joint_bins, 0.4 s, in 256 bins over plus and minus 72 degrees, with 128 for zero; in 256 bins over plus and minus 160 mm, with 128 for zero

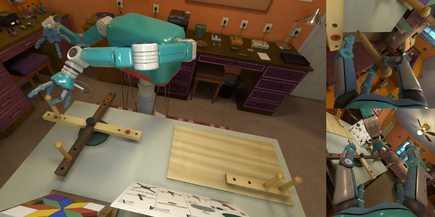R joints -2 54 33 131 116 -55 66, 373 -311 1114, 57 82 -7, 81 -57 -8, 126, tips 0 -73 123, 72 0 123, 0 72 123, -72 0 123. L joints 109 19 -91 80 52 -69 3, 602 -64 1030, 81 -8 -58, 10 100 0, 10, tips 0 12 122, 76 0 122, 0 -12 122, -76 0 121. Torso joints 389. Base. Camera 802 525 1510, -63 -29 -72, -49 87 8

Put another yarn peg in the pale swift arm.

128 128 128 128 128 128 128 255 128 128 128 128 128 128 128 128 128 128 128 128 129 108 127 108 129 131 127 1 128 128 128 128 128 128 128 128 128 128 128 128 128 128 128 128
